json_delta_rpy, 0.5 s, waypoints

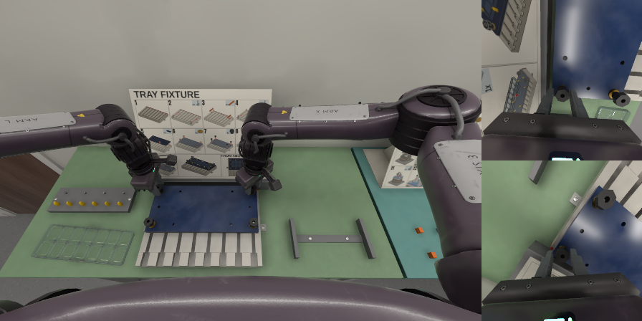R 443 -40 82, -1 0 -100, -62 78 1, 33. L 444 279 82, -1 0 -100, -100 1 1, 32. Base. Head 0 54. Camera 129 2 672, 58 0 -81, 0 -100 0

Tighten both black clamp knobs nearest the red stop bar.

{"right": {"position": {"x": -0.7, "y": -0.2, "z": -0.8}, "rotation": {"roll": 0.0, "pitch": -0.4, "yaw": -2.5}, "grip": 0.31}, "left": {"position": {"x": 0.4, "y": -0.2, "z": -0.4}, "rotation": {"roll": -0.2, "pitch": -0.2, "yaw": -2.6}, "grip": 0.31}, "base": {"forward": 0.1, "left": -0.1, "turn_left": 0.0}}
